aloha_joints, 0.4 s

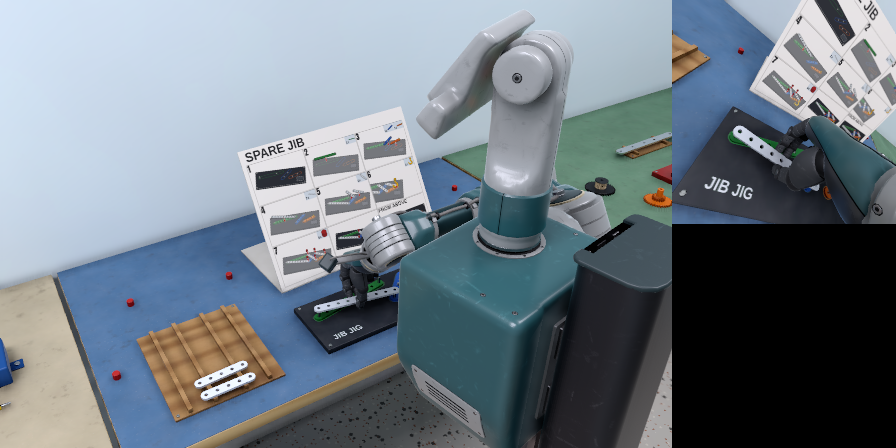R joints 61 48 -83 132 29 -99 97, 441 -119 840, 1 -3 -100, 95 -32 2, 15, tips 15 32 125, 24 62 125, 6 61 125, -10 41 59, -22 41 54. Torso joints 645. Base. Camera -286 535 1615, 65 -54 -53, -65 -76 -2
[1.072, 0.846, -1.449, 2.311, 0.500, -1.736, 1.694, 0.15, 0.015, 0.032, 0.125, 0.024, 0.062, 0.125, 0.006, 0.061, 0.125, -0.010, 0.041, 0.059, -0.022, 0.041, 0.054, 0.645, 0.000, 0.000, 0.000]

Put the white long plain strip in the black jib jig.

[1.067, 0.846, -1.452, 2.309, 0.493, -1.733, 1.695, 0.00, 0.016, 0.038, 0.123, 0.023, 0.059, 0.124, 0.006, 0.059, 0.124, -0.010, 0.041, 0.059, -0.021, 0.040, 0.054, 0.645, 0.000, 0.000, 0.000]
